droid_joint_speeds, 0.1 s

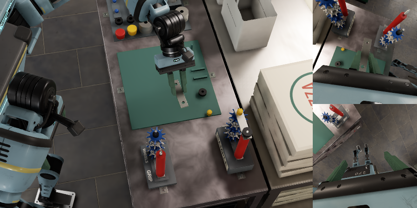R joints 140 33 -71 104 128 -115 84, 336 -145 403, 0 0 -100, 0 -100 0, 110. L joints 127 49 -109 94 -66 54 -24, 573 207 168, 26 -47 -84, -87 -49 1, 23. Torso joints 467. Base. Camera 658 -548 1334, -10 51 -86, 98 21 0

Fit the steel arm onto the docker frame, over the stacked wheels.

[-0.01, 0.00, 0.00, 0.00, 0.00, 0.00, 0.00, 0.00, 0.26, -0.41, -0.12, 0.06, 0.14, -0.09, 0.29, 1.00, 0.001, 0.000, 0.000, 0.00]
